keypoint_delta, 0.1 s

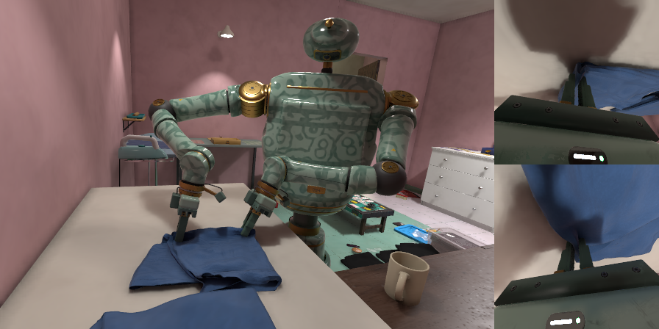R -162 363 642, -18 97 -17, 26 -12 -96, 10. L 18 360 688, -42 88 -24, 27 -13 -95, 8. Base. Camera 1227, 2 22 97, 100 -7 0

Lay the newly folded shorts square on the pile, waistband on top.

R500503499501499496498501505 L499502498501501505503500496 B500500500
